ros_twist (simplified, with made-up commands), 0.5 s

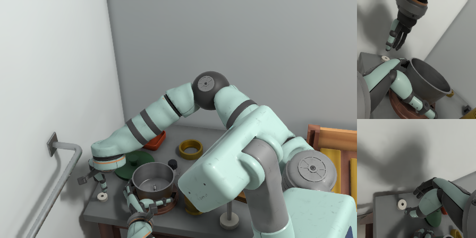R 661 -190 62, 0 0 -100, 84 -55 0, 38, tips 13 14 105, 17 65 105, 3 64 105. L 530 -246 48, -8 -98 -17, -100 8 0, 81, tips 13 25 95, 18 -103 95, 3 -104 96. Base. Camera -81 553 1072, 42 -66 -62, -86 -50 -5

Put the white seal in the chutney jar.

right_twist: {linear: {x: 0.004, y: 0.002, z: -0.078}, angular: {x: 0.00, y: 0.00, z: 0.00}}
right_gripper: {position: 0.034}
right_thumb: {thumb_x: 0.000, thumb_y: 0.007, thumb_z: 0.000}
right_index: {index_x: 0.000, index_y: -0.006, index_z: 0.000}
right_middle: {middle_x: 0.000, middle_y: -0.006, middle_z: 0.000}
left_twist: {linear: {x: 0.000, y: 0.000, z: 0.000}, angular: {x: 0.00, y: 0.00, z: 0.00}}
left_gripper: {position: 0.081}
left_thumb: {thumb_x: 0.000, thumb_y: 0.000, thumb_z: 0.000}
left_index: {index_x: 0.000, index_y: 0.000, index_z: 0.000}
left_middle: {middle_x: 0.000, middle_y: 0.000, middle_z: 0.000}
cmd_vel: {linear: {x: 0.000, y: 0.000}, angular: {z: 0.000}}
